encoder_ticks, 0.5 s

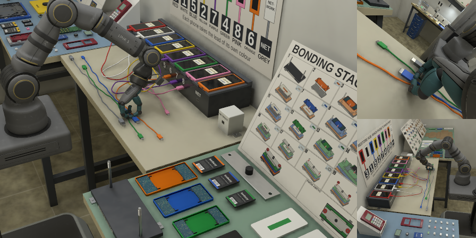R joints -3 31 -18 100 -9 82 173, 377 -135 -1, 6 -21 -98, -100 -1 -6, 0, tips 15 28 90, 16 41 91, 5 37 59. Torso joints 474. Base. Camera -94 -1317 802, 41 74 -54, 88 -47 2
2010,2396,1843,3184,1945,2976,4011,0,15,28,90,16,41,91,5,37,59,474,0,0,2048

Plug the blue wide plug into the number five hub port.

2011,2406,1844,3176,1947,2978,4011,9,14,22,91,15,56,92,5,37,63,473,0,0,2048
